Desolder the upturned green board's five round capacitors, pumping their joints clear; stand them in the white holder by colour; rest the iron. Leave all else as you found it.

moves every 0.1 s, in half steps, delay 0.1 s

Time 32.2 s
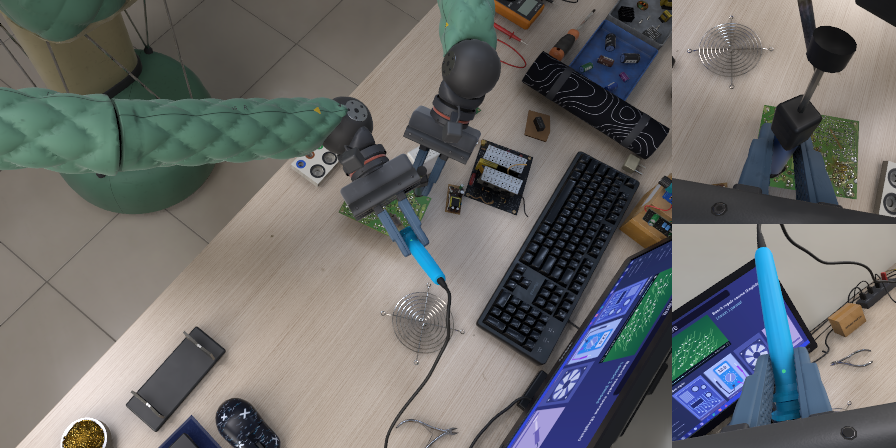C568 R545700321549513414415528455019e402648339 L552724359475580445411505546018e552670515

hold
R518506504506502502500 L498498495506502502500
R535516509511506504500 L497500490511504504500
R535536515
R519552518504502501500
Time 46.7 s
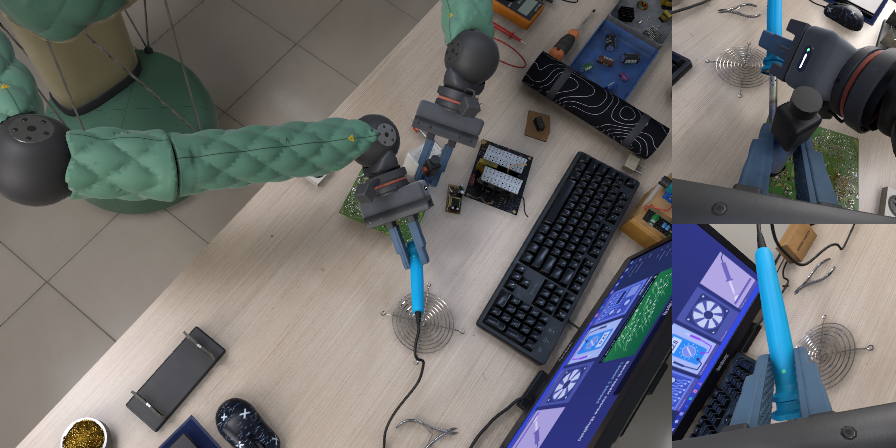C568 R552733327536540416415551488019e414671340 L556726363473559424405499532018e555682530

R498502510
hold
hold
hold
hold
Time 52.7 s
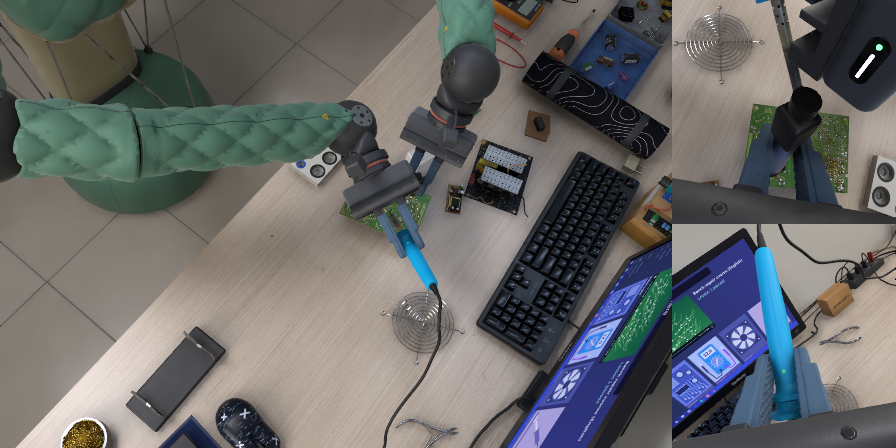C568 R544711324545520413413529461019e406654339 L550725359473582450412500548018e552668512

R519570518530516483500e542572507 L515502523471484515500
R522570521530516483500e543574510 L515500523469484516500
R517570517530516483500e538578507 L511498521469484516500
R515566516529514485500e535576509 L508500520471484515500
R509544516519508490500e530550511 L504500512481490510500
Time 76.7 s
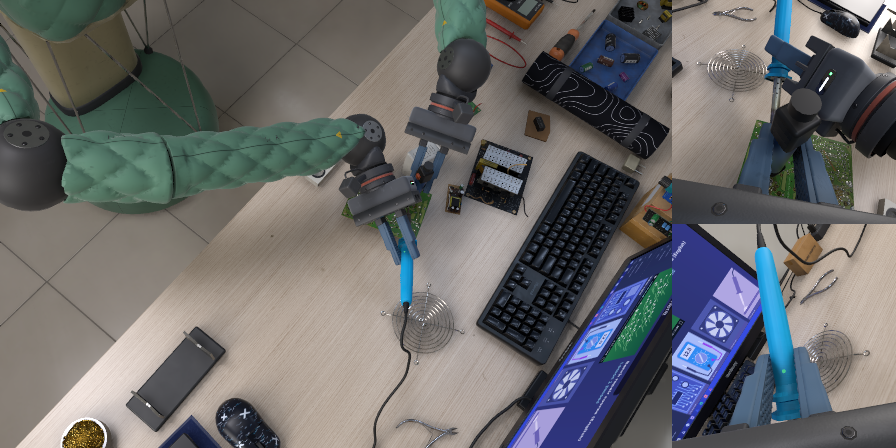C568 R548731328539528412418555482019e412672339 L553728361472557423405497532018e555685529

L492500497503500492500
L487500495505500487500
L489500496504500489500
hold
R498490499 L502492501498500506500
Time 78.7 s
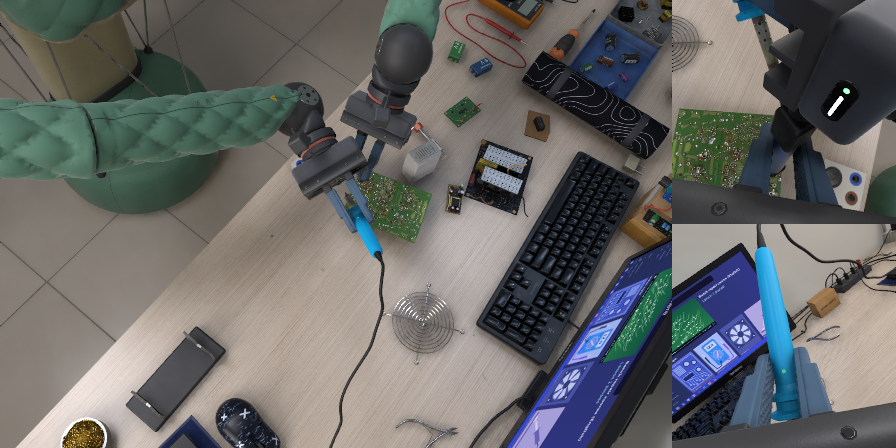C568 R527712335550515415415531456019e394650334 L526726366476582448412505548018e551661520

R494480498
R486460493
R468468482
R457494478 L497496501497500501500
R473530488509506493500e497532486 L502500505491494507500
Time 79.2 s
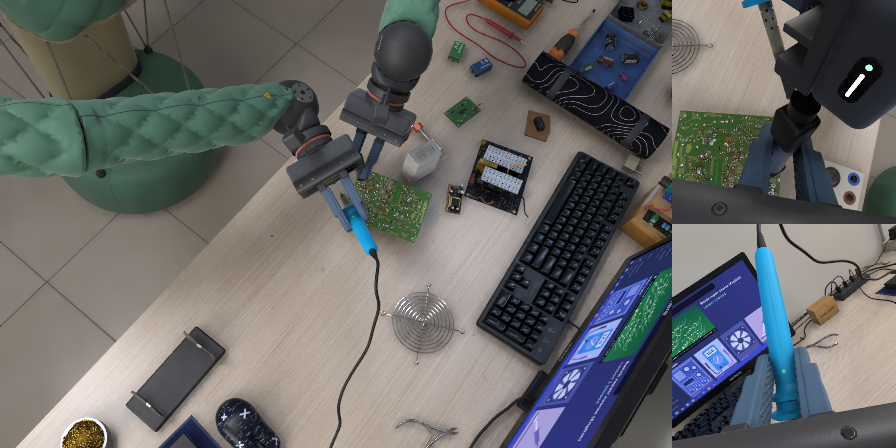C568 R523707333549513414415529456019e391648333 L526724366476581447413505548018e551661520

R498554506521512484500e528554493 L510502512482488515500
R515566518526516482500 L515502518474484518500
R517566519526516482500 L516504521472484518500
R517564519526516482500 L512500519472484518500
R512562519524514481500 L511500517475484516500
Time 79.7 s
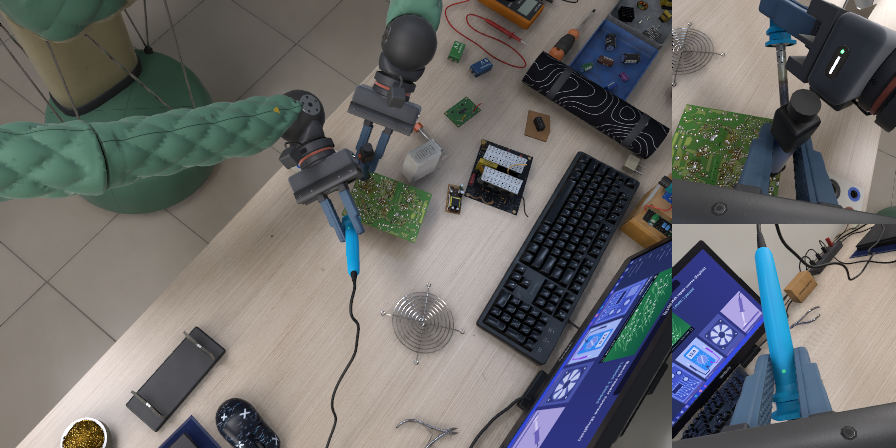C568 R524722334542523412416546472019e394659331 L529725369473567431407502538018e554669531

R508544518516510487500e532550505 L507502511485490512500
R503522516 L502504505493496506500
R500504511 L497502501
L496500501
hold
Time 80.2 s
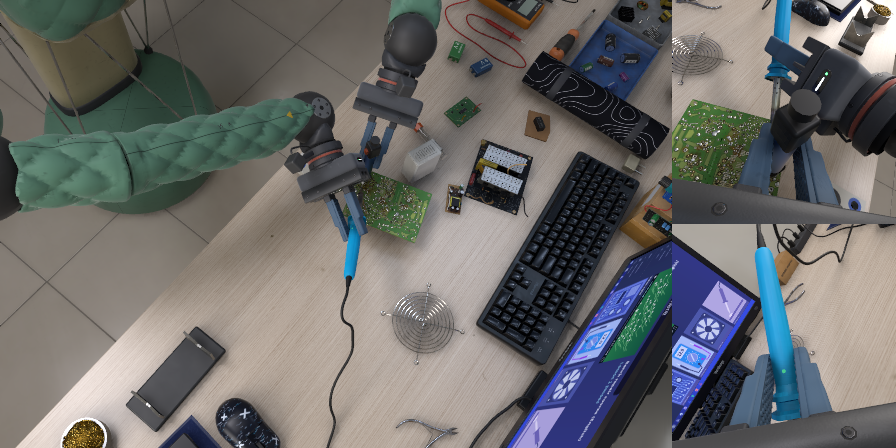C568 R526731338538529412418555482019e400668332 L531727371473558423405498532018e555675538

hold
hold
L497502501500502500500
R497498501 L497506501500504500500
R499500504 L497506501
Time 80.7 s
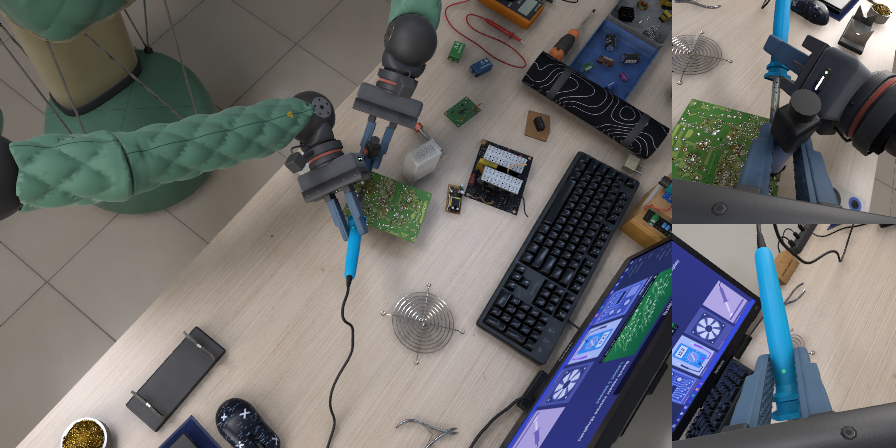C568 R526731338539529412418555482019e400668332 L531727371472558424406498533018e555676538

R498500506 L497500501
L497500501500500500500
R497496501
L498500499500500500500
hold
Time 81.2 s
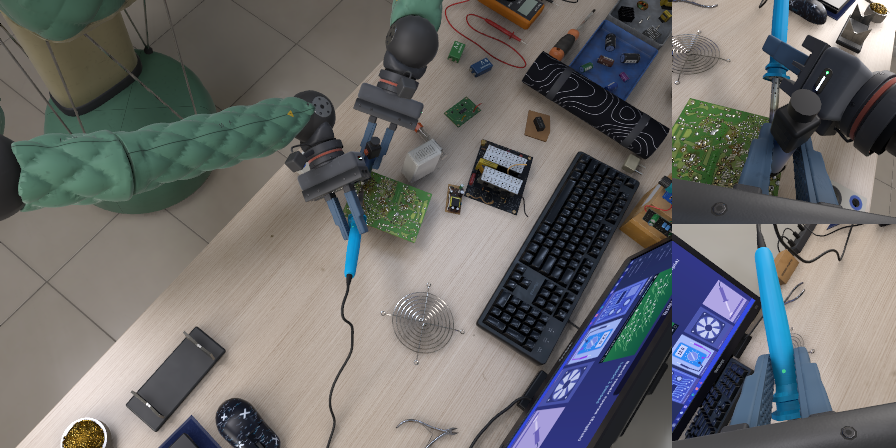C568 R526731339538529412418555482019e400669332 L531728372471558423406498534018e555677539

hold
hold
L497500501500500500500
hold
hold
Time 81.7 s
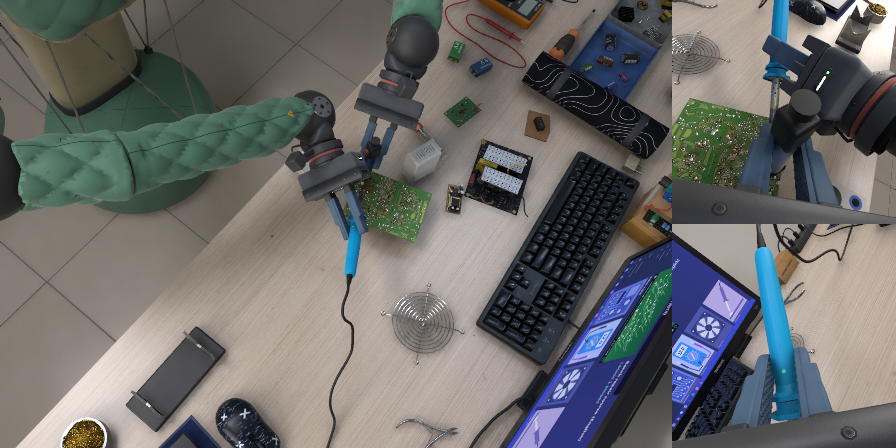C568 R526731339539529412418555482019e401669332 L531728372471557423406497534018e555678539

hold
hold
hold
hold
hold
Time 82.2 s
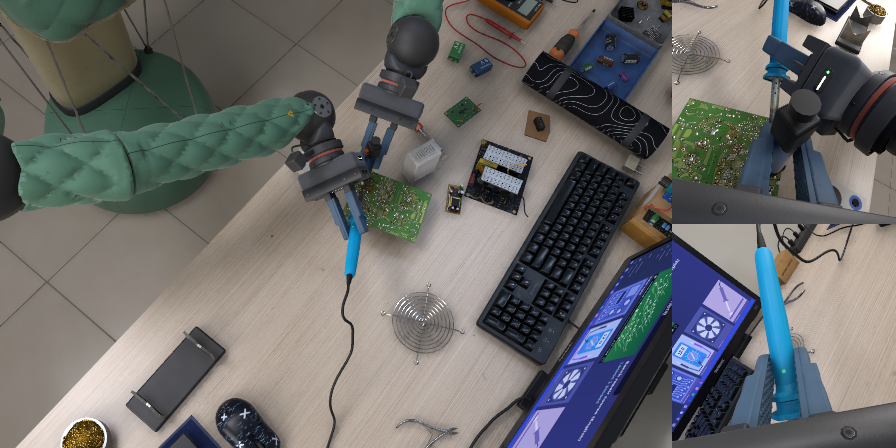C568 R526731339538529412418555482019e401669332 L531728372471557423406497534018e555678539

hold
hold
hold
hold
hold
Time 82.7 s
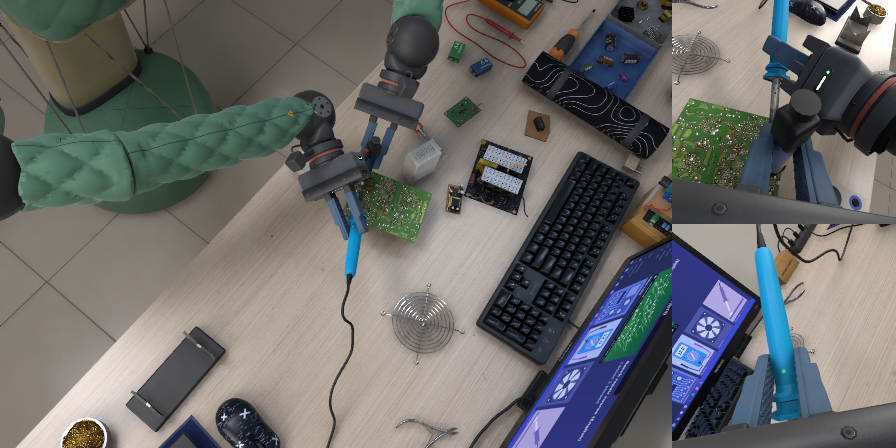C568 R526731339538529412418555482019e401669332 L531728372471557423406497534018e555678539

hold
L496500499
L491502497505500493500
L487502495507500488500
R497498501502500501500 L489502496504500489500
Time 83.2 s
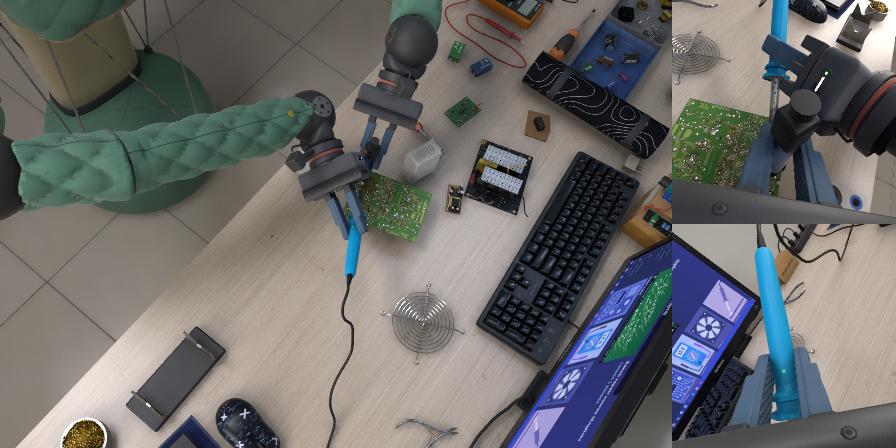C568 R526731339538528412418554482019e400669332 L530728371472559424406499534018e555677538

R497496501 L494500498501500496500
R498490499 L501492503498500506500
R498478495497500501500 L504486501497502509500
R487448484489494507500 L495484496506506500500
R475418474480488514500 L483486489519512488500
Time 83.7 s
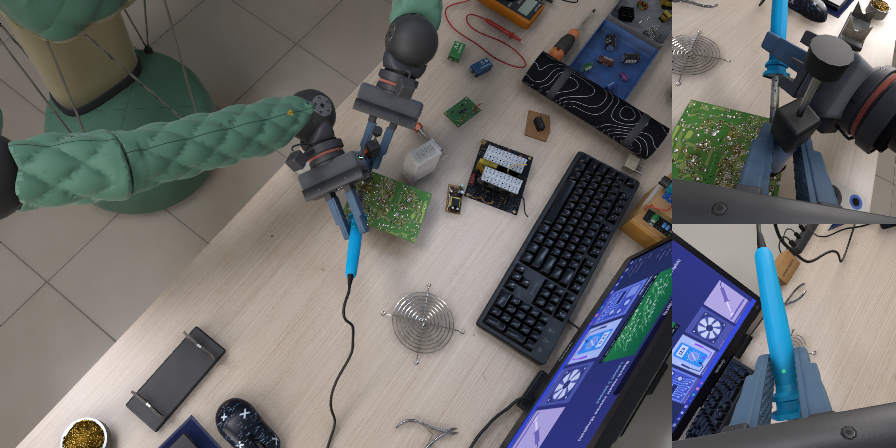C568 R526729338539528412418553481019e400668332 L531727371471559425406498535018e555676538

R467402469475484516500e458430498 L473484481526516482500e491456431
R467400469474484518500e455428501 L473488481527516480500
R470400472473484520500e454430502 L478490485527516478500
R477410477477486517500e460444505 L483490487525514479500
R505436498483490511500 L488492491517510487500
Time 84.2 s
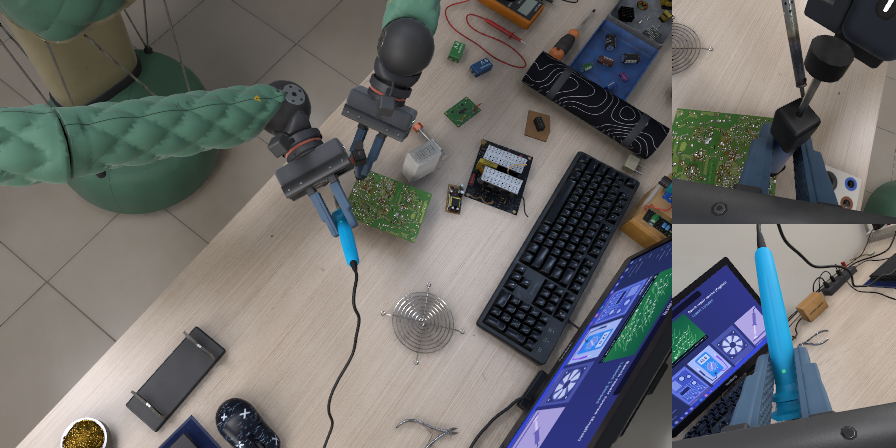C568 R519705330547516413415533459019e387650331 L526725367473578444412504547018e553665525

R532478516
R537518526
R524548522
R511564517e544544503
R507562515e545542506
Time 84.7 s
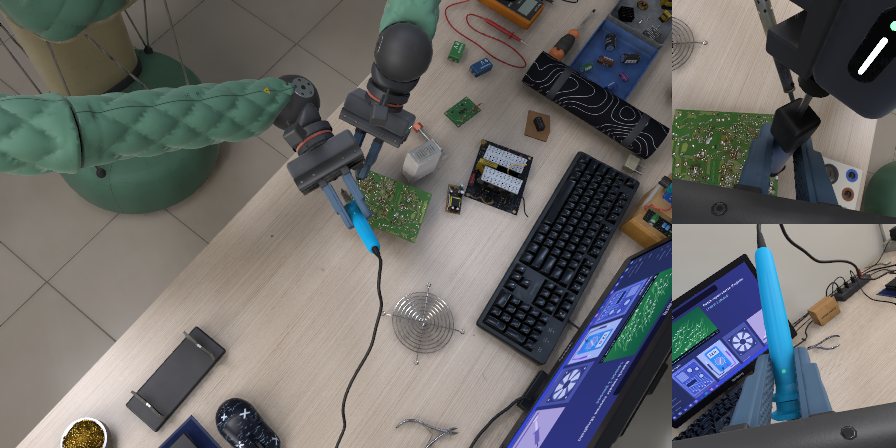C568 R525706334550514414415529456019e390647333 L525725367474582449413504550018e551662520

R502540511
R500514506
R494480498
R486460491 L494484498
R468468482
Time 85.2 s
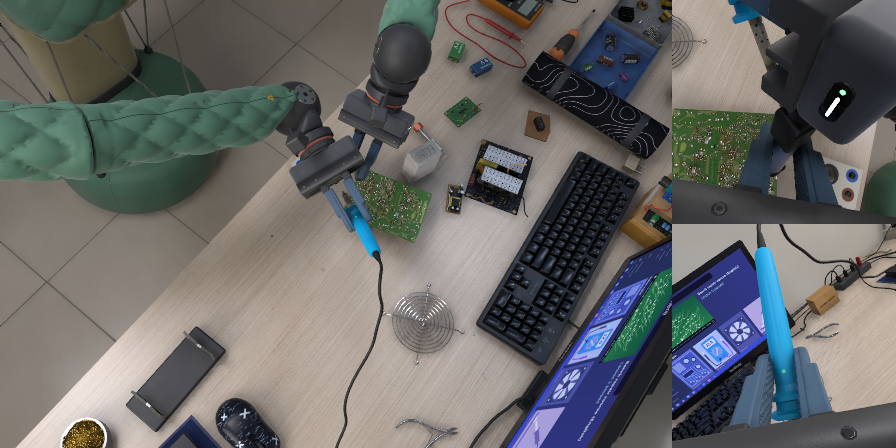C568 R525710335550515415415530456019e393650333 L525725366475582449413504550018e551662520

R457494478499502497500 L497496501497498501500
R472530490510506491500e497534486 L502500505489494507500
R498554506520512486500e530556494 L509502512480488514500
R515566518525516484500e549568501 L514504520474484518500
R517566519526516482500e545576499 L516504521474484518500
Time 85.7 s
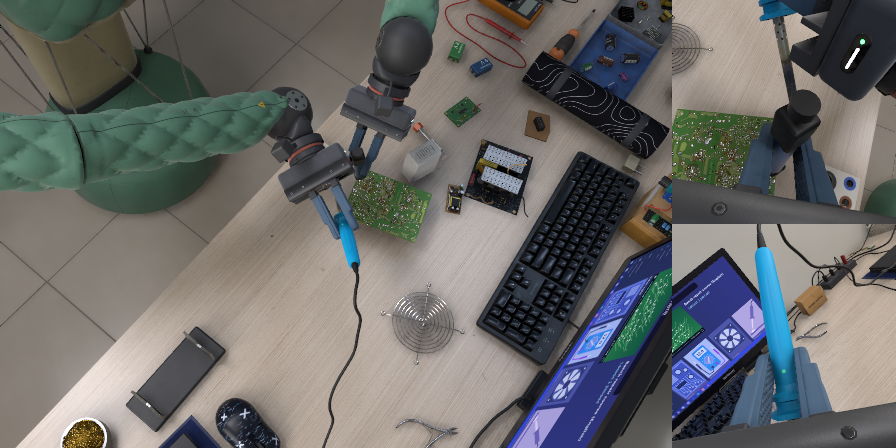C568 R521715333546518413415538463019e390653331 L526725368473575440410503544018e552664525

R515564518525516479500e542574501 L514500520474484518500
R512562519524514481500 L511500517475486516500
R508542518515510488500 L505502510483490511500
R503522516 L501506504
R498504510 L498502499499500502500
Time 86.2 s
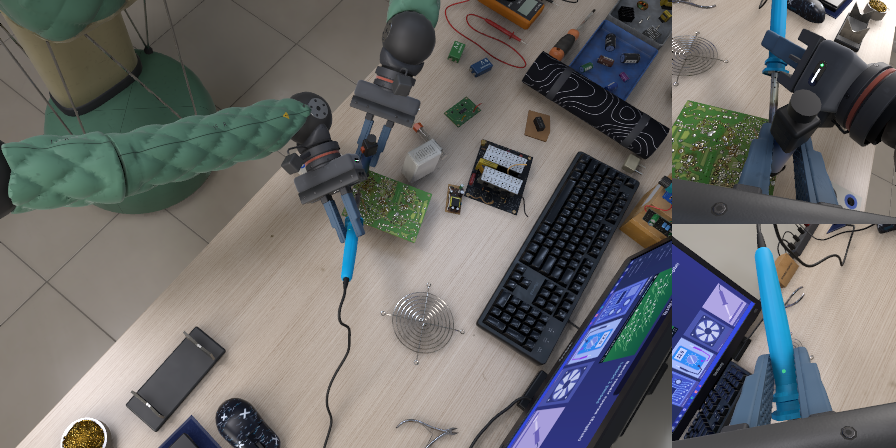C568 R525730337538529412418554482019e398668331 L529726372472558424406499534018e555674538

hold
hold
hold
hold
hold
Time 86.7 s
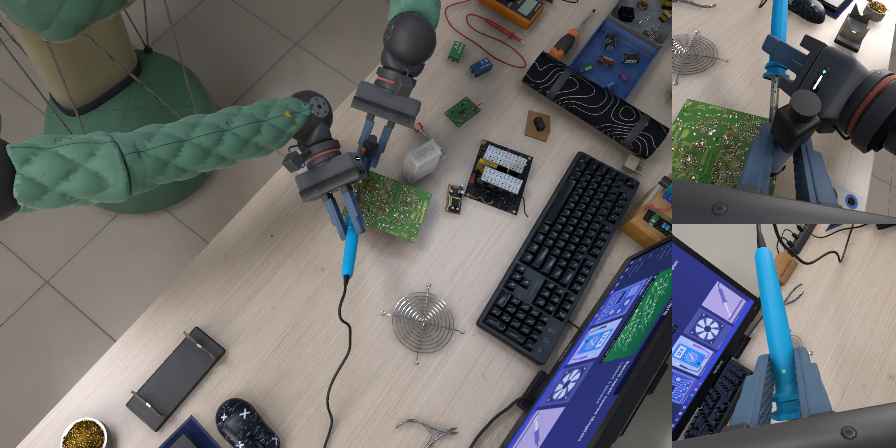C568 R525731339538529412418554482019e399669331 L530727372471558424406498534018e555676539

R497498501 L496502501
R499498504 L496506501
R498498506
R498498506 L497500501497500501500
R499498504
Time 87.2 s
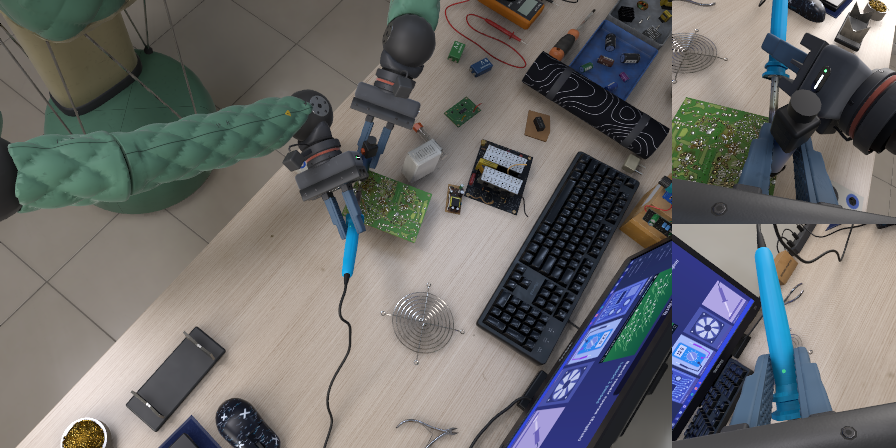C568 R525731339538529412418554482019e400669332 L530728372471558424406498534018e555676538

hold
hold
hold
hold
R497498503
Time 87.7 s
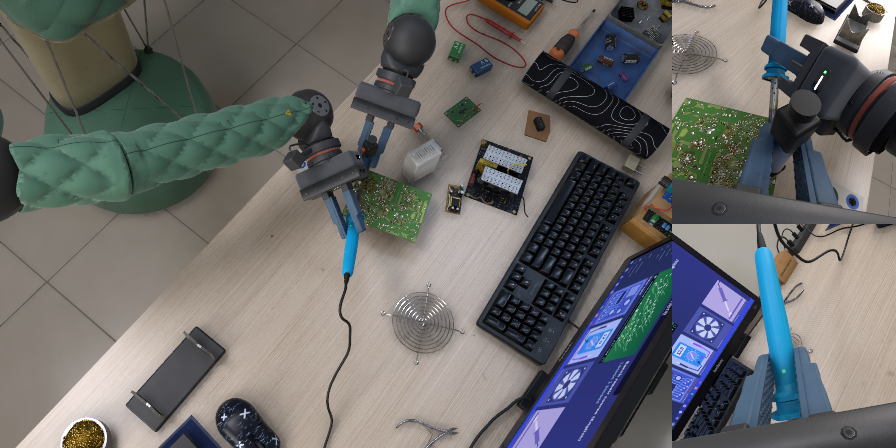C568 R525731339538529412418554482019e400669332 L530728372471557423406498534018e555677539

hold
hold
hold
hold
hold
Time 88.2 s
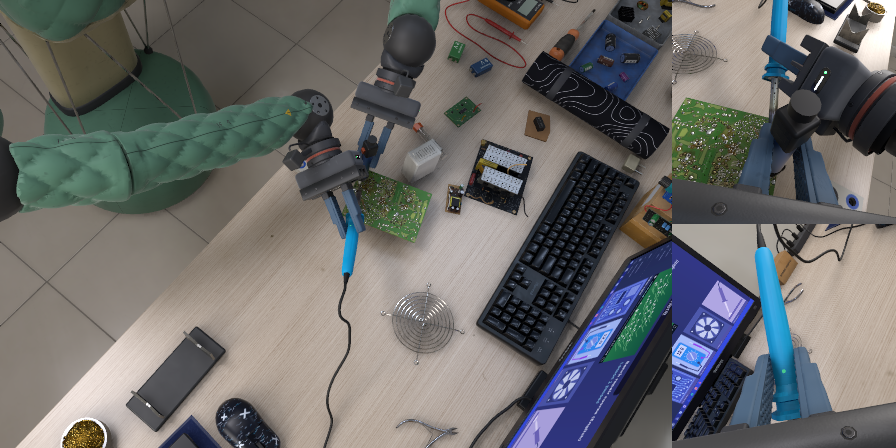C568 R525731339538529412418554482019e400669332 L530728372471557423406498534018e555677539

hold
hold
hold
hold
L496500499501500498500
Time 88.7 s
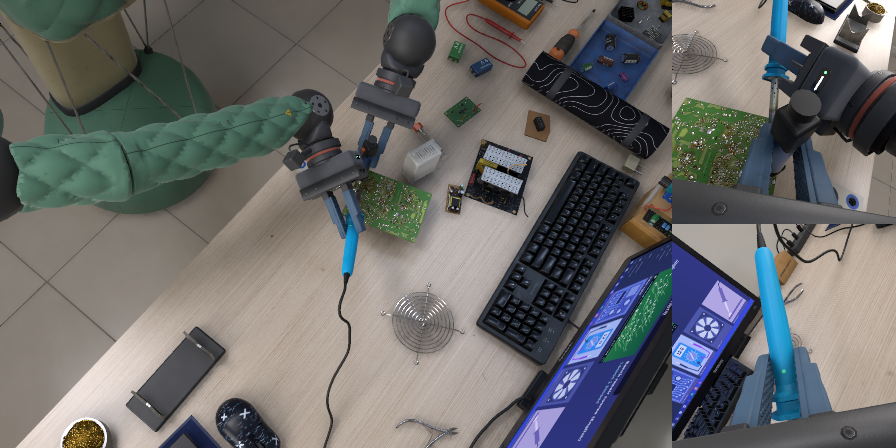C568 R525731339538529412418554482019e400669332 L530728372471557423406498534018e555677539

L492500497505500493500
L489500496506500489500
L491500497503500491500
R497496501
R498490499 L499492502498500506500
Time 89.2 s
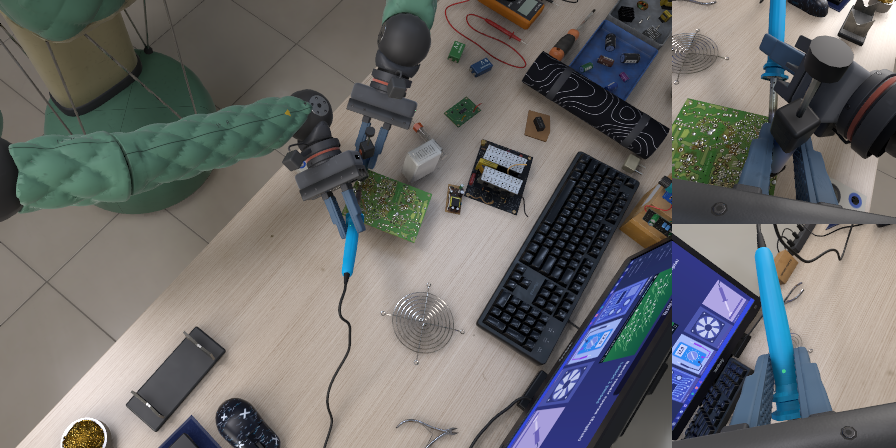C568 R525731339539529412418555482019e400669332 L529728372474561425406502534018e555673537

R496480494499500502500 L502486501498502510500
R485448477491494507500 L494484487506508500500
R472418460480488514500e460442494 L481486472517512487500
R464402448475484516500e447430493 L469486463524514481500
R464396448474484518500e443430494 L469486463527516478500
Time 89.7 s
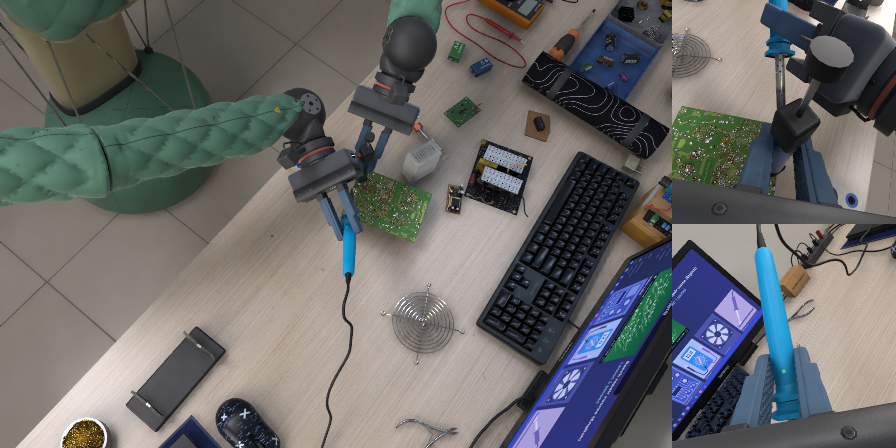C568 R522720334542523412416547472019e394662330 L527726368471566431408500539018e555673533

R465398451474484518500e442436496 L473488464529516479500
R475410459475486516500e451446499 L478490468526514482500
R504440484483490511500e491472507 L485494482517508489500
R532474512e535496515 L494494493507504494500
R537518526
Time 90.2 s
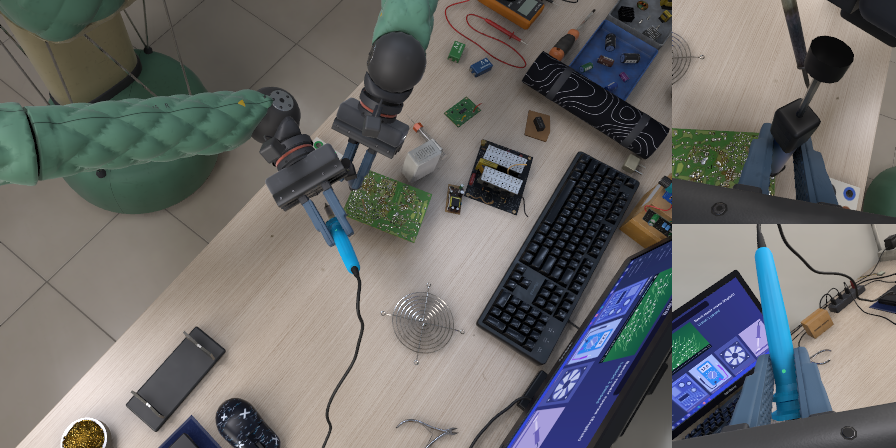C568 R518700325550513414415529455019e380645330 L522724361475582449413504550018e551662515

R525546524
R511564517
R507560515
R502540511e538530507
R500512506
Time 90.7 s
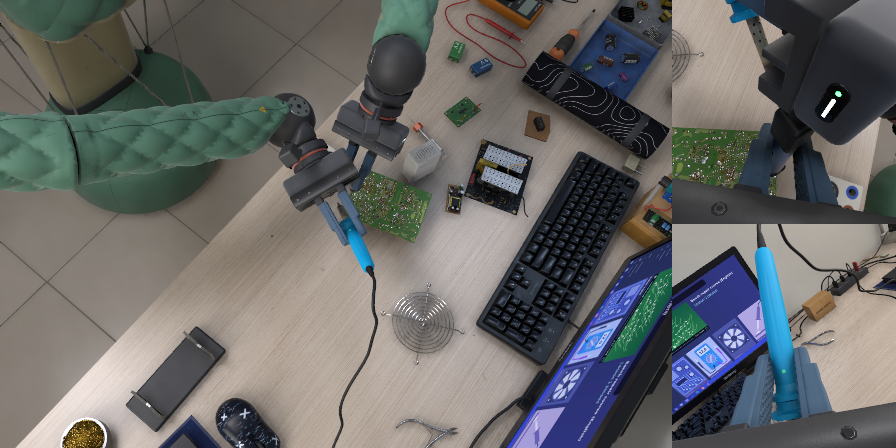C568 R524712329550515415416530456019e389651331 L523726361475583450414504550018e550661514

R494480500
R486460493
R468470482
R459496479499502497500 L497498501497498501500
R473530488510506491500 L502500505489494507500
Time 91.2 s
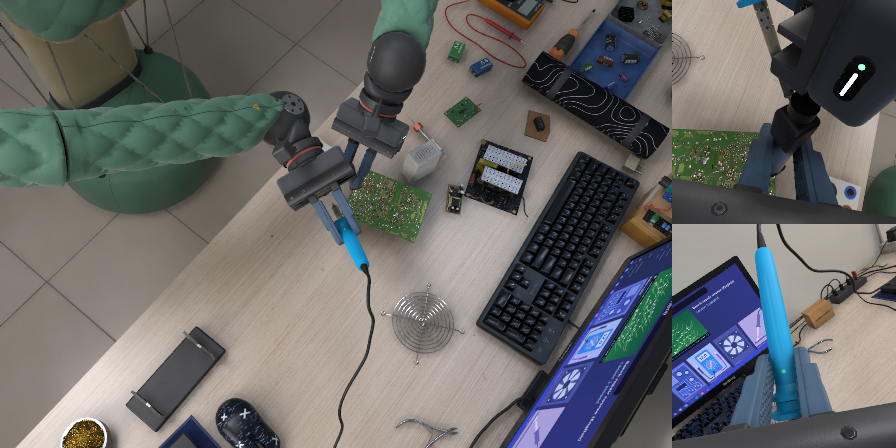C568 R520707327550513414415529455019e386649331 L522724361475582449414505550018e550661514

R498554506520512486500e530554494 L510502512480488514500
R515568518526516482500e549568499 L517504519474484518500
R520566522526516482500e551570501 L516502521474484518500
R515568518526518482500e548572503 L514500520474484518500
R512560519523514483500 L511498517475486516500
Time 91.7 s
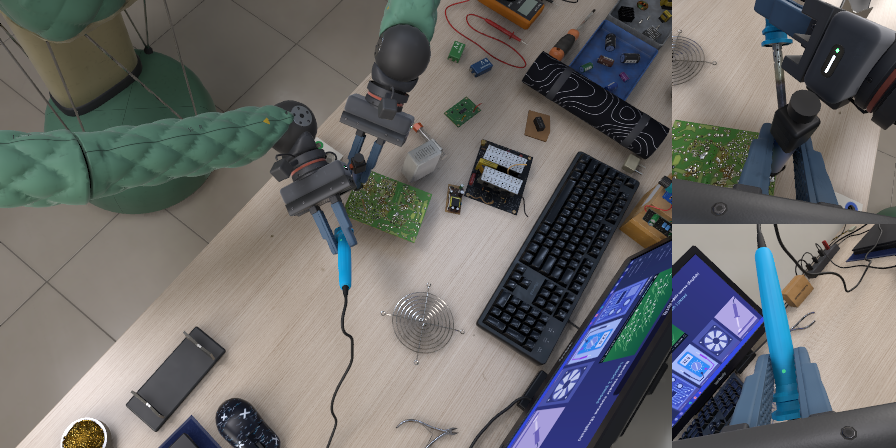C568 R521723329542523412416547472019e390660329 L526725364472568432408502539018e553669525

R508542518515510488500 L507504511483490513500
R503522516 L501506504
R500504511501500498500
L498500499500500500500
L497498501
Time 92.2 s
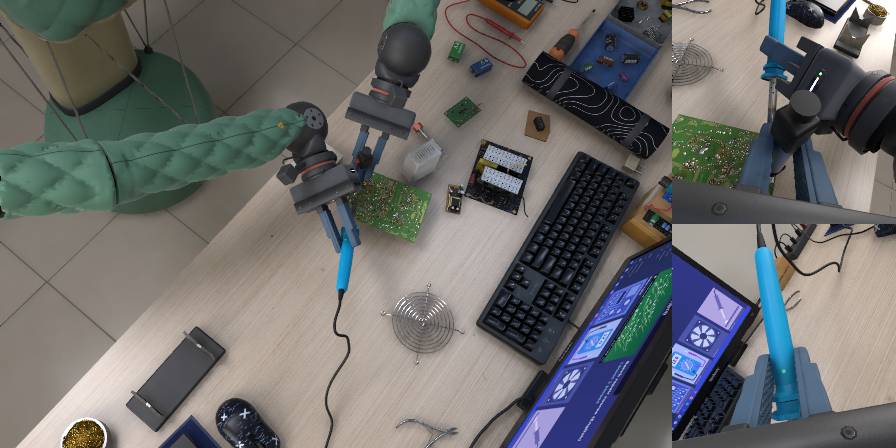C568 R523731333539529412418554482019e395669329 L527727366471558424406498534018e555675533

hold
hold
hold
R495498502 L496500501
R494498504 L496506501500502500500
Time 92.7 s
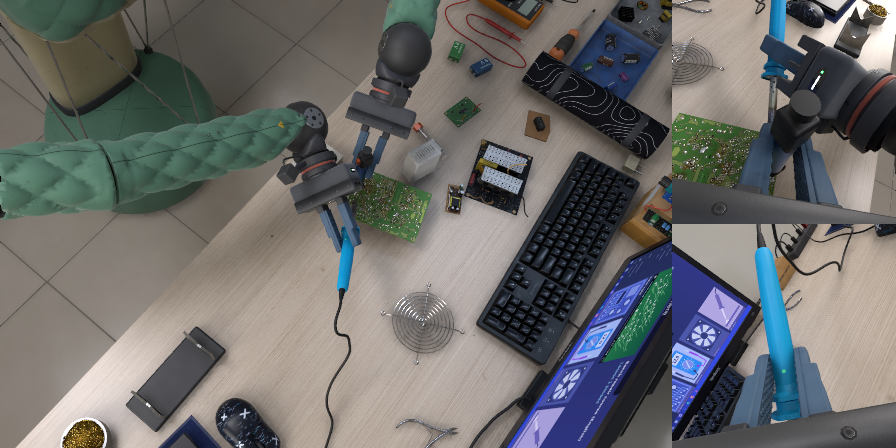C568 R523731333539529412418554482019e395669329 L527727366471558424406498534018e555676533

R496500505
R498498506 L499500502
R499498504 L499500502499500502500
hold
hold
